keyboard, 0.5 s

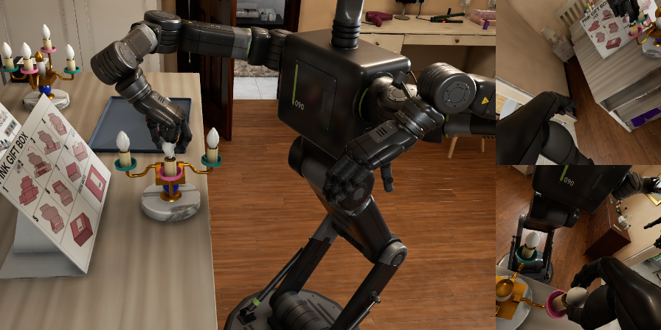R -152 540 950, -1 100 4, 100 1 -7, 25, tips 15 26 124, 24 65 125, 6 66 125, -10 43 55, -22 42 51. L 223 469 698, -1 100 0, 97 1 22, 96, tips 15 12 123, 21 -106 124, 4 -106 125, -13 -107 122, -28 -104 102. Base. Camera 1652, 3 52 85, 100 -5 0

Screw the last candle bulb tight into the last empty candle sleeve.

R> f3 x15
